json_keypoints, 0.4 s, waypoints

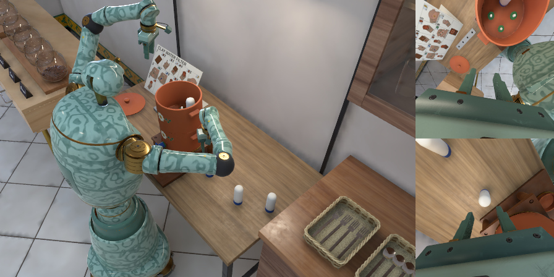R 460 -198 196, -1 0 -100, -87 50 0, 50. L 410 158 569, -6 10 -99, -85 -53 0, 39. Base. Camera -255 -1067 1429, 44 54 -72, 77 -64 -1
{"right": {"points": [461.2, -197.9, 316.3, 490.9, -215.7, 196.1, 430.0, -180.5, 196.4]}, "left": {"points": [417.9, 145.4, 688.6, 384.9, 142.0, 569.5, 435.4, 173.1, 569.4]}, "base": [0.0, 0.0, 0.000]}

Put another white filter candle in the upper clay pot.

{"right": {"points": [461.0, -198.5, 263.0, 491.7, -216.0, 142.9, 430.1, -179.8, 143.2]}, "left": {"points": [417.9, 145.4, 688.6, 384.8, 142.0, 569.5, 435.3, 173.1, 569.4]}, "base": [0.1, 0.1, 0.000]}
